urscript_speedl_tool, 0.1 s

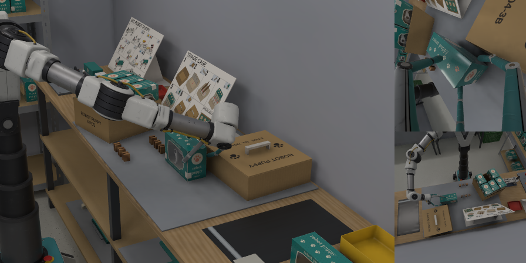R 0 933 1911, -33 71 62, 33 71 -62, 97, tips 0 -55 199, 48 28 200, -48 27 200. Base. Camera 1044, 0 41 91, 100 -1 0

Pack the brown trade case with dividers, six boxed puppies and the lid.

speedl(in_tool([0.000, 0.000, 0.000, 0.00, 0.00, 0.00]), a=5)
rq_move(113)
set_thumb([0.000, 0.000, 0.000])
set_index([0.000, 0.000, 0.000])
set_middle([0.000, 0.000, 0.000])
set_base([0.000, 0.000, 0.00])
